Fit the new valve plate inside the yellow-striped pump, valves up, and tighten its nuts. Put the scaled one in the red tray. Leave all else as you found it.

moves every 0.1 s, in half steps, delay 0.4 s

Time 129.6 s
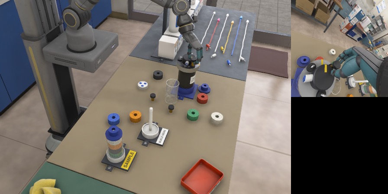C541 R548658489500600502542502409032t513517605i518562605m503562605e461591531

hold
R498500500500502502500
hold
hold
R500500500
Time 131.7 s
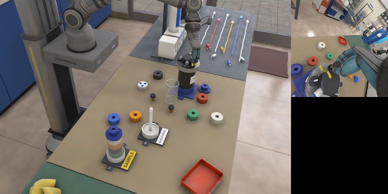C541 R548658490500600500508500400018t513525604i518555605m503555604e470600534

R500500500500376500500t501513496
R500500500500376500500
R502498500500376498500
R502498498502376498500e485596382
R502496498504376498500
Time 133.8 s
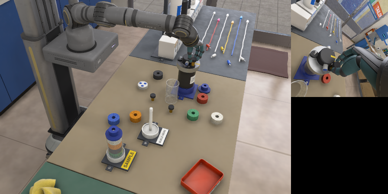C541 R548658489500600500576500565019t514522605i518555605m503554605e458615501

R498502502500632502500
R498504500500638500500t499498500m500502500
R498500500498640498500i500501500
R500494498498640496500e544456626
R502490498498640498500
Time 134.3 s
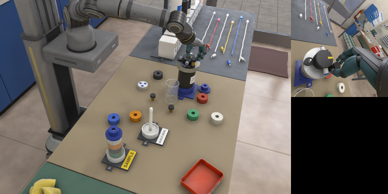C541 R548658490499600500596501527028t513519604i518560605m503559605e449603502

R504494498498642498500
R504494498496642500500t501501500
R502496500496638502500
R502498502496620502500
R500500504496598502500
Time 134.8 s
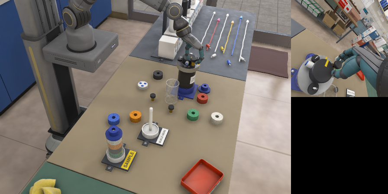C541 R547659490499600502574502433032t512516604i518561605m503561605e455588525

R500502504498562502500
hold
hold
hold
hold
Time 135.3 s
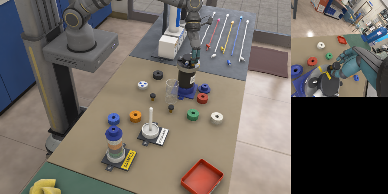C541 R548658489501600501491501400031t512517604i518561605m503561605e471602534

Rt500502500i500498500m500498500
R502498498t500504500i500496500m500496500
R502498498500498500500i500496500
Rt500503500i500496500m500496500
R498500500500496500500t500503500i500496500m500496500
R498500500500494500500t500503500i500496500m500496500
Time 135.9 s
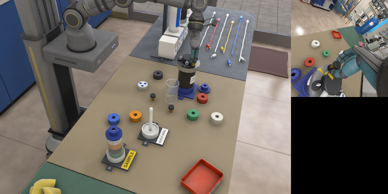C541 R548658490500600500478500402030t513518604i518561605m503560605e475608534

R498500500500486500500t500503500i500498500m500501500
R500498500500472500500t500503500i500501500
R500498500500442500500t500501500i500498500m500499500
R500498500500410500500t500506498i499494498m500496499
R498500500500388500500t501511497i499490498m501494499
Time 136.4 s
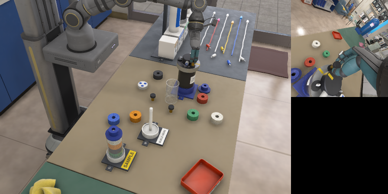C541 R548658489500600500480500402021t513523604i518556605m503555605e474608534

R496500502500378500500t501513496i499491497
R496498502500376500500e423448447
R496500502502376500500t500513496
R498500500502376500500m500495498
R498500500502376500500t499511497
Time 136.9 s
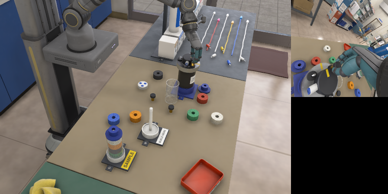C541 R548658490500600500533500406018t513524604i517554605m503555605e465595534

R498500500502376498500
R498498498502376498500
R498496496502376496500
R500496496504378496500
R500496496504390498500
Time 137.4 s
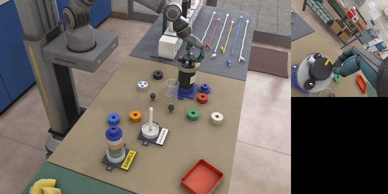C541 R548658490498600499594502467017t513525604i517554605m503555605e451589519

R498498496504410498500
R498498498502440500500
R498498498502470500500
hold
hold
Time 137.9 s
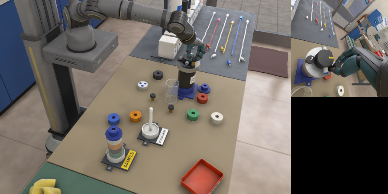C541 R548657490500600499587501550017t512524604i517553605m503555605e452607501

Rt500508498i500496499m500497499
hold
hold
R500492500i500496499
R500486500
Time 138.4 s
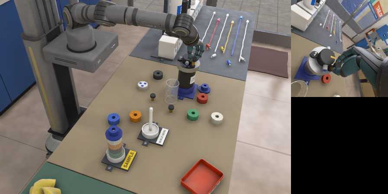C541 R548657490500600500576500566017t512524604i517553605m503555605e458615502

R500482500
R500484500
R500488500
R498492500
hold
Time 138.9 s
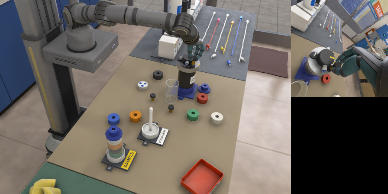C541 R548656490500600500576500565018t512524604i518554605m503555605e459615502

hold
R500498498
hold
hold
hold
R497488510
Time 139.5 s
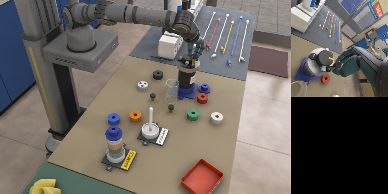C541 R548654490500600500576500565018t512524604i518554605m503555605e459614502

R492478521500500498500
R481470548497498492500
R470470575494496483500e412428478
R458476602493494475500
R451490617491490469500t501510497i500495499m500496498
R449522617491488469500t501512497i500494499m500495498
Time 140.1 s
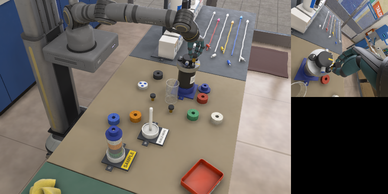C541 R547653491500600500576500565018t512524604i518554605m503555605e458613502

R454556608493486473500t502513496i500493498
R462586592496484481500
R469604579499484490500t501513496i499492498m501493498
R472614571500484496500
R474616568500486500500t501512497i499493498m501494498
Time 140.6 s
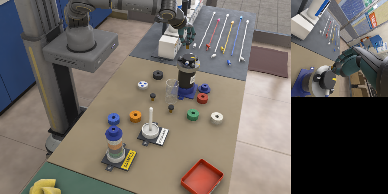C541 R540649510517598494572491569017t512524604i518554605m503555605e438598500

R474614568501486508500t501513496i500492497m500493497
R477612566502486518500
R481608560503486527500t501514496
R484598551502486532500i499493498m501494498
R490582531500490532500
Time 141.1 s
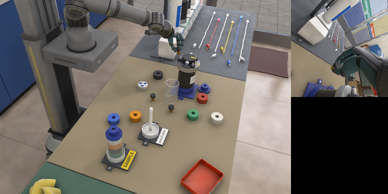C541 R534670528526596495563487576017t513525604i518554605m503555605e435600497

R496564516501492528500
R500548504500496518500
R502536500
R500524500
R500516500
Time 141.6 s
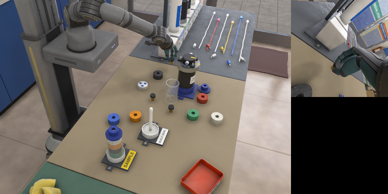C541 R530692540509600498557496582017t513525604i518553605m503555605e448607498

hold
hold
R500500498
hold
hold
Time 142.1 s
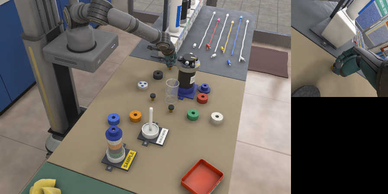C541 R529700540501600499555501583017t513525604i518553605m503555605e453612499

Rt500507498i500496499m500497499
Rt500499500i500499500m500499500
Ri500501500m500501500
Rt500499500i500502500m500502500
Rt500499500i500503500m500503500
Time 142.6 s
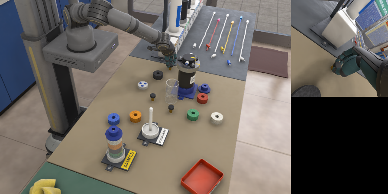C541 R529700540501600498555501583017t513525604i518553605m503555605e453612499

Rt500498500i500503500m500503500
Rt500491500i500509500m500508500
Rt500486500i500514500m500513500
Rt500482500i499518500m500517500
Rt500481500i499519500m500518500
Rt500485500i499514500m500514500
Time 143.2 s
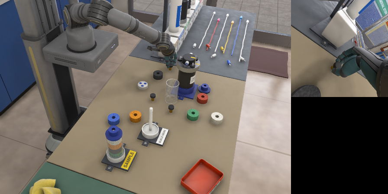C541 R530701540501600498555501583023t513522604i518556605m503558605e453612499

Rt500491500i500508500
hold
hold
R500498500
hold
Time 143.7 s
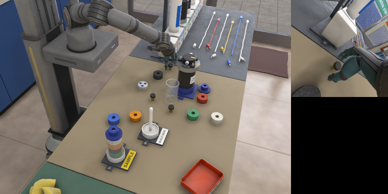C541 R530701540501600498555501583067t513500605i518580606m503579606e453612499

R500490500
R500476500
R503454488500506496500
R509434471499514488500
R516416449500530480500
R521404434501546474500
R524398426503558474500
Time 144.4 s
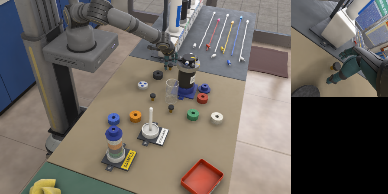C541 R530699540501600498556501583074t512496604i518583606m503583605e453611499

R527396422506564483500
R529394423509568491500
R531394423510568497500
R533396419509568505500
R536402415510568515500
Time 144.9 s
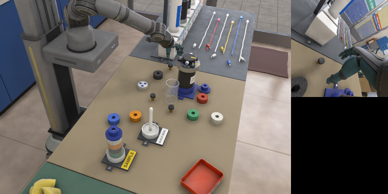C541 R533682530514599497573492568074t512496604i518583606m503583605e442600499

R538418410512562521500
R541442406511550523500
R533476417508534519500
R522508446
R509522475
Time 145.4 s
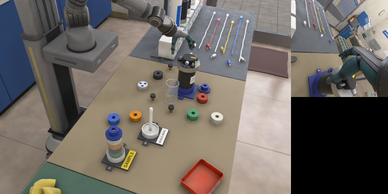C541 R539661513513599496596489525074t512496604i518583606m503583605e437586512

R503520492
R500512496
hold
R500502498500500502500
hold
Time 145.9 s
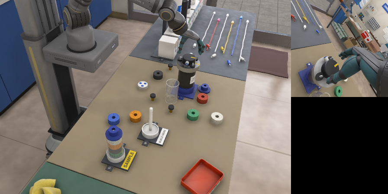C541 R545655499500600500600500501074t512496604i518583606m503583605e445588515

R500500500
hold
hold
R500510500t500505500i500496500m500495500
R500520502
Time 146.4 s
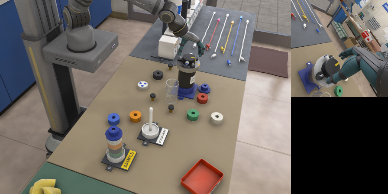C541 R545657499500600500600500501074t512496604i518583606m503583605e446589515

R500528502t500505500
R500528502t500504500i500497500m500495500
R500522500t500505500i500497500m500495500
R500514500i500497500m500495500
Rt500504500i500497500m500495500
Rt500499500i500497500m500495500
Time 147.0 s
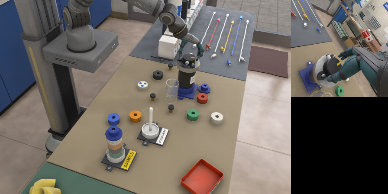C541 R545660499500600500600500501065t513501605i518579606m503578605e447589514

Rt500499500i500496500m500495500
Rm500499500
R500500498i500496500
Ri500496500m500501500
Ri500496500
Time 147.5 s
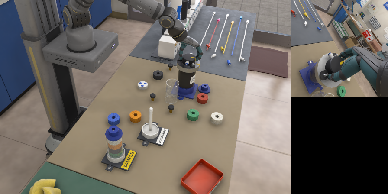C541 R545663499500600500600500501056t513504605i518573606m503571606e447590514

R500496500t500503500i500500499m500499500
R500494500t500509500i500497499m500497499
R500488500t501514500i500494500m500495499
R500480500t501514500i500492500m500495499
R500472500t501515499i500490499m501493499
R500468500
R500466500
Rm500494499
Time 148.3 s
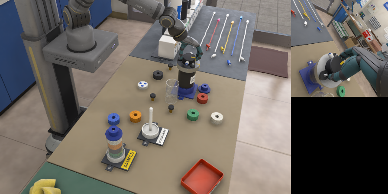C541 R545662499500600500600500501053t513505605i518570605m503570605e447590514

R500486500
hold
R500498498
hold
hold
